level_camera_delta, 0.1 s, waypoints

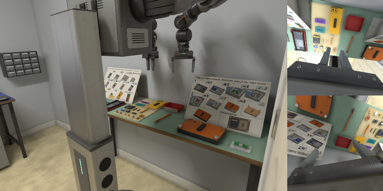R 239 188 1096, 0 100 0, -99 0 14, 110. L 42 188 1218, 0 100 0, 74 0 -67, 30. Base. Camera 1299, -1 30 95, 100 4 0

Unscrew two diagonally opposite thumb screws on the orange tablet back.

R498500500501500500500 L498500500500498500500 B500500391
